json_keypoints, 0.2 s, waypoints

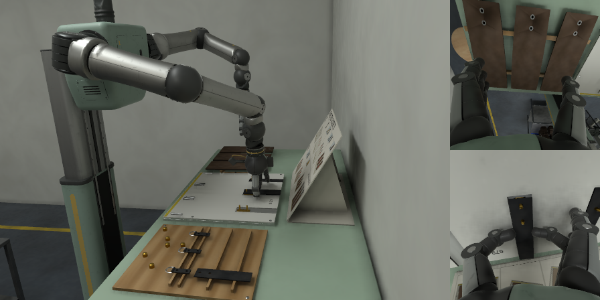R 556 -15 13, 1 14 -99, 1 99 14, 25, tips 0 -24 129, 23 79 145, 0 18 131, -23 86 142. L 444 399 145, -1 -1 -100, 1 -100 1, 126, tips 0 76 145, 23 -74 147, 0 -74 147, -23 -74 147. Base. Camera 718 -1165 505, -22 94 -28, 98 21 -6
{"right": {"points": [554.6, -31.5, 131.8, 555.8, -37.5, 9.9, 556.5, 7.2, 16.1], "thumb": [0.0, -24.4, 129.4], "index": [23.0, 79.2, 144.8], "middle": [0.0, 18.5, 131.2], "ring": [-23.0, 86.2, 141.8]}, "left": {"points": [445.5, 399.6, 265.4, 444.8, 325.9, 145.8, 443.7, 472.0, 145.0], "thumb": [0.0, 75.7, 144.9], "index": [23.0, -74.1, 146.5], "middle": [0.0, -74.1, 146.5], "ring": [-23.0, -74.1, 146.5]}, "base": [0.0, 0.0, 0.000]}

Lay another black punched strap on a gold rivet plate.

{"right": {"points": [554.4, -31.3, 128.8, 555.9, -29.9, 7.8, 556.3, 0.1, 12.0], "thumb": [0.0, -18.9, 126.4], "index": [23.0, 79.1, 144.9], "middle": [0.0, 9.0, 126.7], "ring": [-23.0, 88.9, 140.0]}, "left": {"points": [445.5, 399.5, 265.4, 444.8, 326.0, 145.7, 443.8, 472.1, 145.1]}}
